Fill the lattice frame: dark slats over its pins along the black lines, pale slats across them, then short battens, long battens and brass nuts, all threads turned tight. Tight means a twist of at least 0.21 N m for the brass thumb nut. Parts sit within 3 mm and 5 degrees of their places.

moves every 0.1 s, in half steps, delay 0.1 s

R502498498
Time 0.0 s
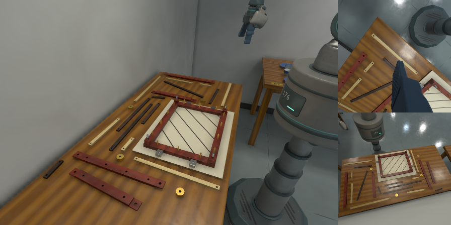C534 R615565526500600501504501400090e645432467

E510509
E535532
E569563
E602592
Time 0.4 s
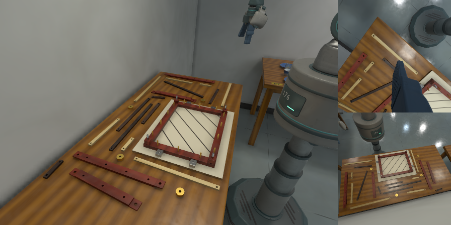C534 R615565526500600500504500400090e645433467

E620609
E620609
E599590
E565559
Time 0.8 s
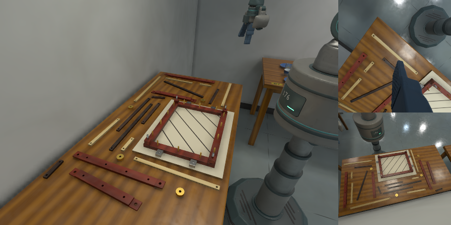C534 R615565526500600500504500400090e645433467

hold
hold
hold
hold
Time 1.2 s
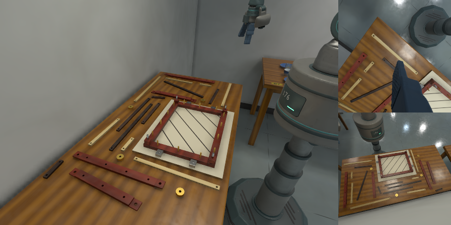C534 R615565526500600500504500400090e645433467

hold
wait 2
R502502498
R502512498e500516502
R502524496e500530500
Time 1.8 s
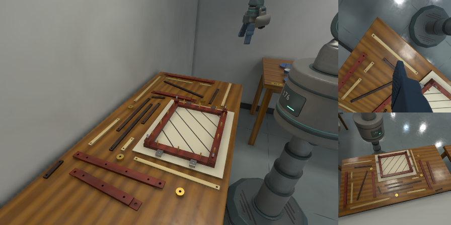C534 R615566526500600501504501400090e644433467

R504536496e500542498
R502544498e500546502
R502554498e496552508
R502556498e496552510
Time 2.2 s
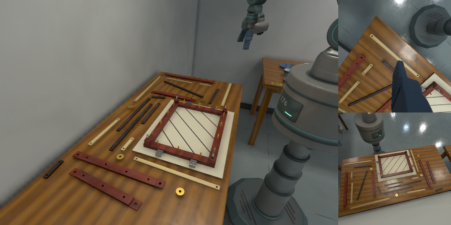C534 R615575526500600501504500400090e644443467

R502548498e498548506
R504542498e500546502
R502542496e500546502
R502540496e500546500
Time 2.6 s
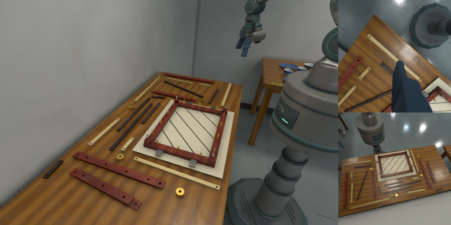C534 R615584526500600500504500400090e644450468

R502542498e500546502
R502540498e500546500
R502542498e500546502
R502542498e500546502
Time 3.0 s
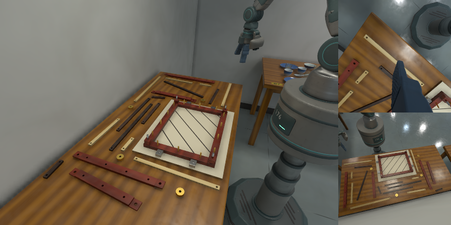C534 R615594526500600500504500400090e644461467

R502542498e500546502
R502542498e500546502
R502542498e500546502
R502542498e500546502
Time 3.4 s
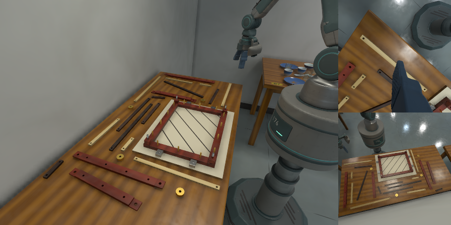C534 R615603526500600500504500400090e644470468

R502544498e500546502
R502542498e500546502
R502542498e500546502
R502538498e500544498
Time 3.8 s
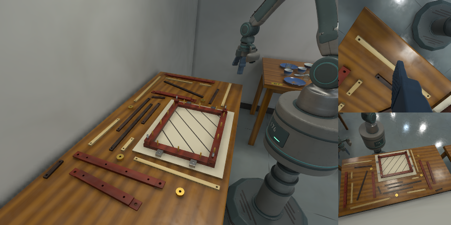C534 R615612526500600500504500400090e644479468

R502530498e504542494
R502518498e502530494
hold
R502500498
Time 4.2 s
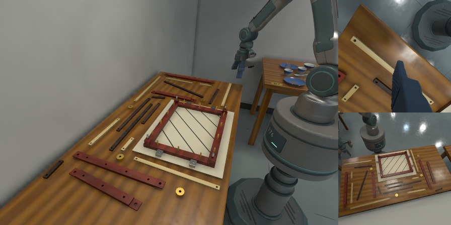C534 R615617526500600500504500400090e645485466

hold
hold
hold
hold
R498498496500496500460
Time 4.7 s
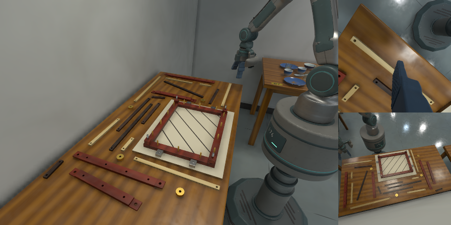C534 R615617526500600500504500400090e645485467

R490498494498490500460
R475498485494478500460
R457498477490462499460
R443498467486448496466
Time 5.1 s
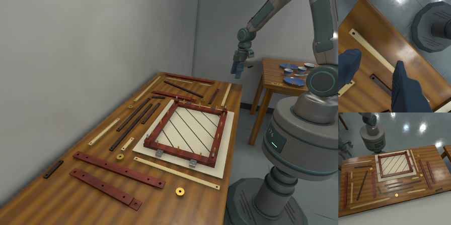C534 R610617523501600497518497402050e642486467

R432500462485438495500
R428508461483434495500
R428522461484432493500
R430542462486434492500
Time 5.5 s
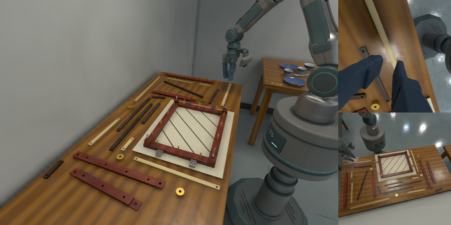C534 R596619516510599488558485420022e631491469

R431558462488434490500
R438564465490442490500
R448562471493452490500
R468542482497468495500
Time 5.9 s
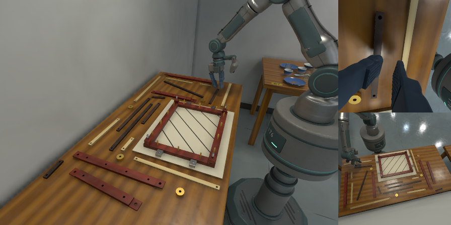C534 R583631510523596487583474451022e615501472

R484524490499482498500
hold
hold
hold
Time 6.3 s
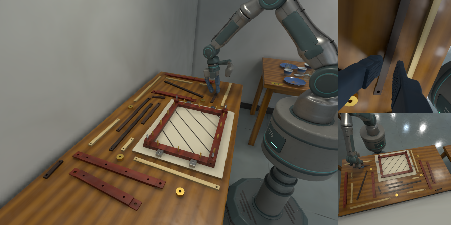C534 R580635509525596489587472459022e612504472

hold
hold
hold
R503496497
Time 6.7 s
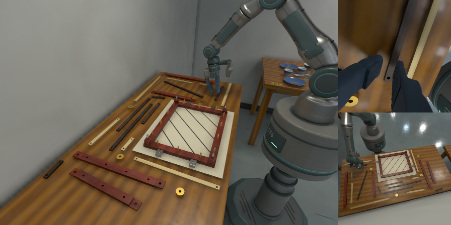C534 R580635509525596488587473458022e612504472

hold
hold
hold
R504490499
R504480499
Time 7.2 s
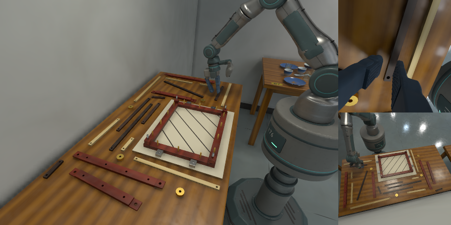C534 R580634509525596488587473458022e613503472

R502462499
R501446497
R501436497
R502436499
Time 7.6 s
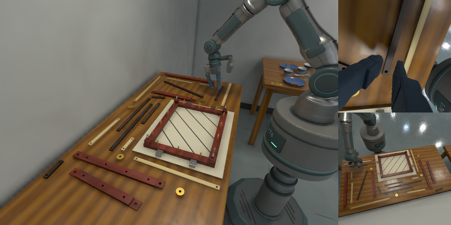C534 R581625508525596489587473458022e616499469

R502452499
R502470499
R501488497
hold
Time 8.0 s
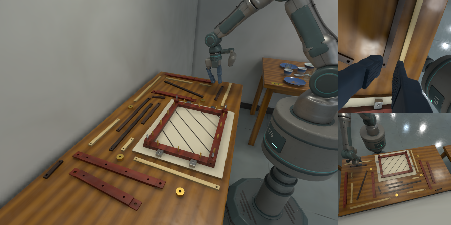C534 R581619509525596489587473458022e618496467

hold
hold
B503502500
B511509500
B523519500
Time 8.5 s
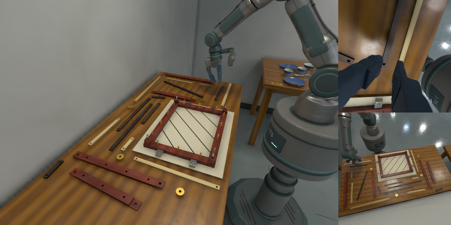C534 R580618508525596488587473458022e618496467

B535529500
B543535499
B547539499
B548539499
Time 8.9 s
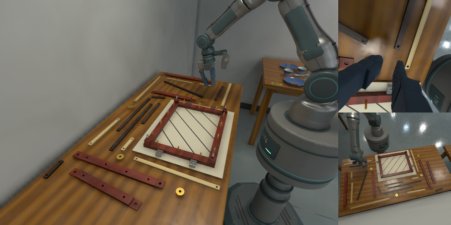C534 R564619494525596489587473458022e602496452

B545536500
R504496500 B537530500
B526522500
B514512500
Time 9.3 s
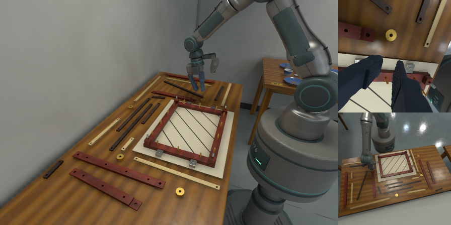C534 R550619482525596489587472458022e589496441

hold
hold
hold
hold
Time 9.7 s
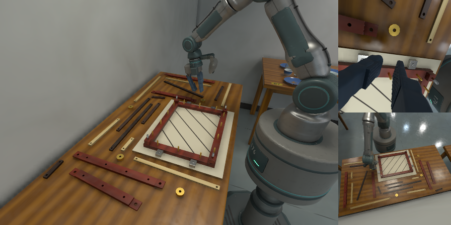C534 R549618480525596488587473458022e586496438

hold
hold
hold
R502498499500504500500
R501498504500510500500
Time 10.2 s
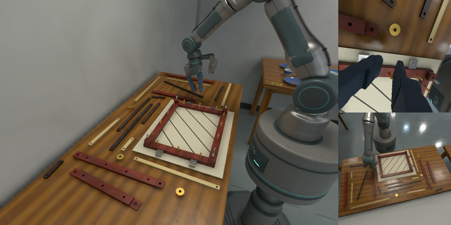C534 R548618480525596488587473458022e586496438

R499498513500526500500
R497498523500544500500
R493498532500560500500
R494498536500568500500
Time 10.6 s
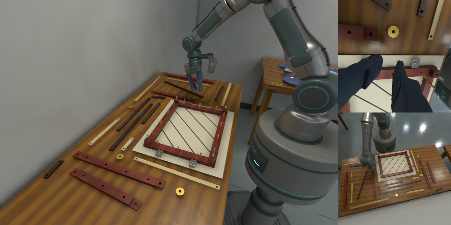C534 R547618483523596484578473444022e586498441

R492496539501570502500
R492496538500570500500
R490496538500572500500
R490498539500572500500
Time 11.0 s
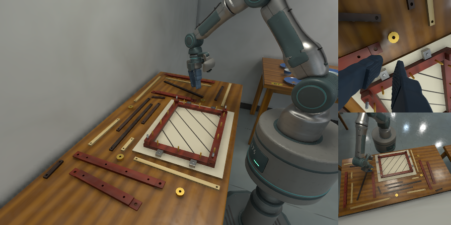C534 R545618492511596475538472412022e588502450

R493498541502572501500
R492498541502570501500
R491498541502570502500
R490498542500572502500
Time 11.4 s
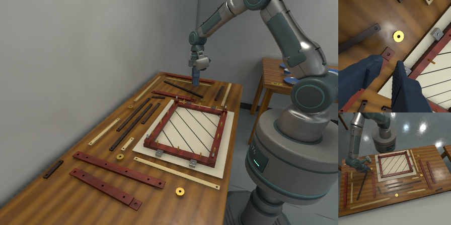C534 R543618500498596473491473404022e591504454

R491496543500572502500
R492498542502572500500
R491498543502570499500
R492496542502572499500
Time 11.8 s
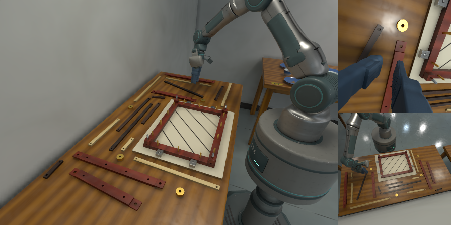C534 R541619509485596478446473420022e594505457

R491496544501572502500
R492496543501572502500
R494498546501570501500
R492498546503572500500
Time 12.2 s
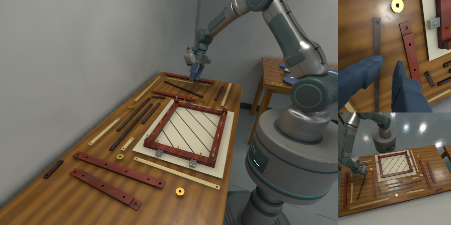C534 R539618518476596488414473456022e596505458

R493498546503572499500
R494496545502572501500
R496496544502572500500
R495496546502572500500
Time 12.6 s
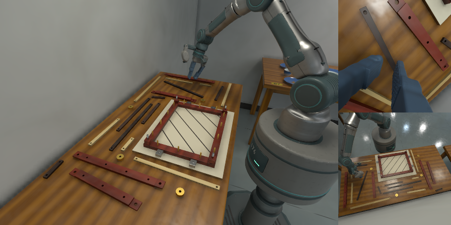C534 R537619528473596501404473502022e596505458

R495498546502570500500
R496498545502570500500
R497498544502572499500
R496496545502572499500
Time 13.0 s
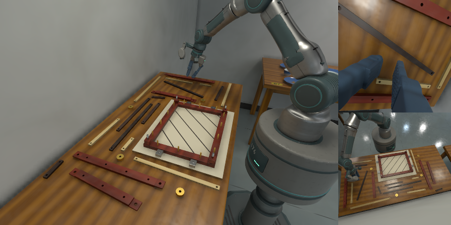C534 R536619537477596514416473548022e593508459

R498496545502572499500
R498498544502572499500
R499498542501574499500
R498498543502574501500
